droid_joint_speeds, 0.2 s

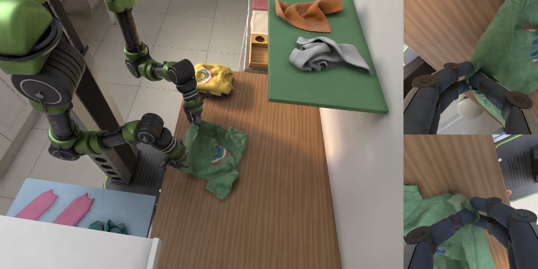R joints -5 -26 145 -12 -80 -159, 339 -215 922, 2 5 -100, -96 29 -1, 0, tips 0 -3 141, 12 8 145, -12 7 145. L joints -38 -6 131 6 -85 171, 369 -15 931, 1 0 -100, 67 -74 0, 0, tips 0 6 146, 12 -6 148, -12 -3 147. Torso joints 626. Base. Camera 481 -572 1766, -7 51 -86, 99 14 0

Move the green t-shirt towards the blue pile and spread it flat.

[-0.01, -0.04, -0.03, -0.01, 0.07, 0.02, 1.00, 0.000, 0.000, 0.000, 0.000, 0.000, 0.000, 0.000, 0.000, 0.000, 0.00, -0.06, -0.02, 0.03, 0.07, -0.04, 1.00, 0.000, 0.000, 0.000, 0.000, 0.000, 0.000, 0.000, 0.000, 0.000, 0.000, 0.000, 0.000, 0.00]
